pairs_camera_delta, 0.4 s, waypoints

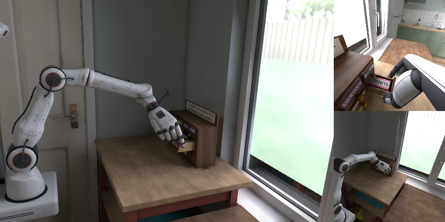R 58 147 1311, 41 82 39, 37 24 -90, 29, tips 19 32 176, 22 100 178, 9 64 89, -14 61 80, -31 60 72. Base. Camera 600, 3 -97 -25

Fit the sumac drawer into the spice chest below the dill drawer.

position x=+11 y=-1 z=+5 rotation rx=+0.1 ry=-0.2 rz=-0.3 grip=-15 thumb thumb_x=+2 thumb_y=+28 thumb_z=-7 index index_x=+3 index_y=-27 index_z=-7 middle middle_x=+0 middle_y=+0 middle_z=+0 ring ring_x=+0 ring_y=+0 ring_z=-1 little little_x=+1 little_y=+0 little_z=+0 | base forward=+0 left=+0 turn_left=+0.0
